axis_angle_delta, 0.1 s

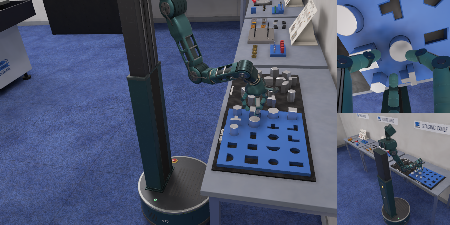R 485 -109 918, 1 0 -100, -68 -74 0, 50, tips 0 -34 152, 28 16 152, -29 17 152. Base. Camera 579 -1426 1708, -32 79 -51, 94 32 -10

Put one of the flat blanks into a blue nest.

position: -1.2 5.2 0.2; rotation: 0.05 0.09 0.99 3.7; gripper: 5.6; thumb: 0.0 -0.2 0.0; index: 0.3 0.2 0.0; middle: -0.2 0.1 0.0
base: 0.0 0.0 0.0
